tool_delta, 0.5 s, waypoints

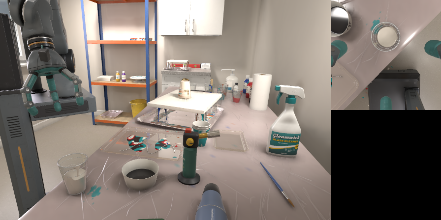R -291 157 547, 23 95 -21, -97 23 -1, 107, tips 0 -62 146, 54 31 146, -53 31 146. Camera 401, 0 29 96, 100 -1 0

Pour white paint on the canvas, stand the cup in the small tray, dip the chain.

R506493563516504452499t500500500i500500500m500500500
